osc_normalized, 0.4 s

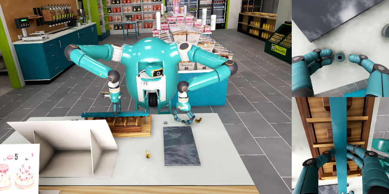R 391 -199 99, -8 -4 -100, -100 -1 8, 23, tips 0 -20 145, 12 21 146, -12 21 146. L 345 197 0, 0 1 -100, -51 -86 -1, 36, tips 0 27 129, 12 -26 131, -12 -26 130. Base. Camera 1518 65 696, -91 -7 -40, -5 100 -5

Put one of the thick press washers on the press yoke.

[0.000, 0.000, -0.001, 0.000, 0.000, 0.000, 0.61, 0.000, -0.206, 0.095, 0.000, 0.183, 0.076, 0.000, 0.185, 0.075, 0.000, -0.001, -0.006, 0.000, 0.000, 0.000, 0.62, 0.000, -0.037, 0.000, 0.000, 0.044, -0.001, 0.000, 0.041, 0.000, 0.000, 0.000, 0.000]
